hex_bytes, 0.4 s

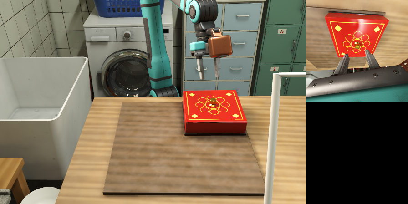R 186 533 988, 10 92 -39, 97 0 25, 48. Camera 705, -2 54 84, 100 3 0

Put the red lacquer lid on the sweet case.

8B27FB63D800800800908
